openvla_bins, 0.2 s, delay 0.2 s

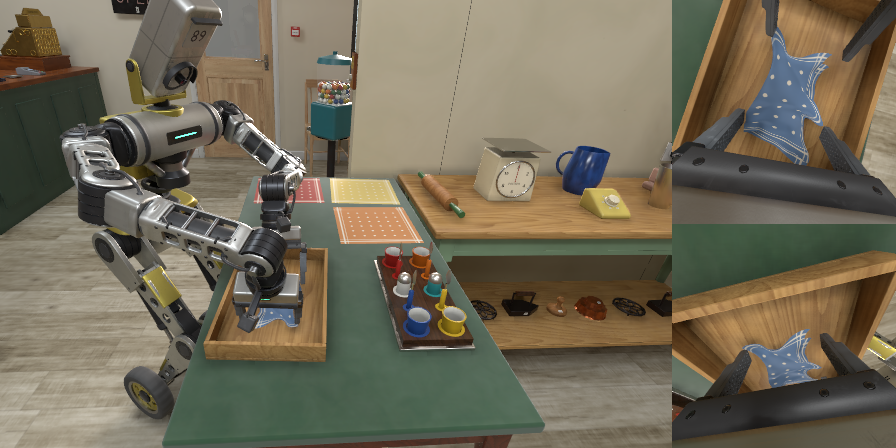R -131 184 730, -8 67 74, -100 -5 -7, 97. L -135 127 839, 1 100 8, -99 2 -12, 105. Base. Camera 543, 4 -89 -46

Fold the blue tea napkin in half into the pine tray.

128 126 126 128 128 128 224 128 123 131 128 128 128 244 128 128 128
